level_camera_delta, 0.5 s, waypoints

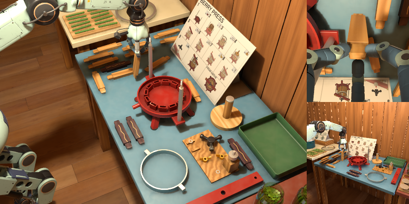R -70 973 1195, 0 100 0, 7 0 100, 18, tips 0 -20 146, 16 10 145, -11 7 143. Base. Camera 1136, -1 73 68, 100 1 0

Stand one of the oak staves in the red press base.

R486479481500519500484t500508497i493492496m503498499
